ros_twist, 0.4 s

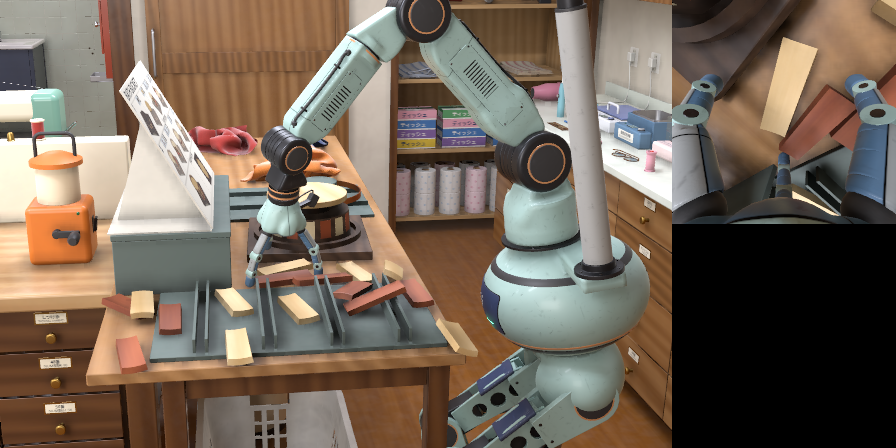R 469 56 24, 8 -22 -97, -31 92 -24, 142, tips 0 -80 147, 69 40 147, -69 40 147. Base. Camera 413 1728 633, -3 -95 -30, -100 3 0

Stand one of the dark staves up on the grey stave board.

twist: {linear: {x: 0.000, y: 0.000, z: 0.003}, angular: {x: 0.00, y: 0.00, z: 0.00}}
gripper: {position: 0.119}
thumb: {thumb_x: 0.000, thumb_y: 0.029, thumb_z: 0.001}
index: {index_x: -0.027, index_y: -0.015, index_z: 0.001}
middle: {middle_x: 0.026, middle_y: -0.015, middle_z: 0.001}
cmd_vel: {linear: {x: 0.000, y: 0.000}, angular: {z: 0.000}}
